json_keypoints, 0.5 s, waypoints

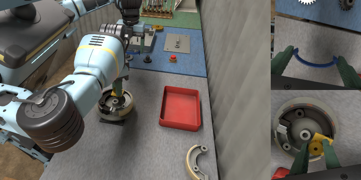R 436 -16 91, 0 -1 -100, -62 78 -1, 27. L 436 215 131, 0 0 -100, 100 -1 0, 86. Base. Camera 607 -519 548, -15 74 -66, 98 21 1
{"right": {"points": [435.6, -14.7, 210.9, 450.6, -34.2, 91.1, 421.3, 2.6, 90.7]}, "left": {"points": [436.1, 214.5, 250.7, 488.9, 214.5, 130.6, 382.7, 215.1, 130.9]}, "base": [0.0, 0.0, 0.000]}

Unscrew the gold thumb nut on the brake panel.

{"right": {"points": [434.9, -14.4, 210.9, 438.5, -46.5, 91.2, 432.7, 15.4, 90.6]}, "left": {"points": [435.9, 214.5, 251.2, 485.8, 214.5, 131.1, 385.5, 215.0, 131.3]}}
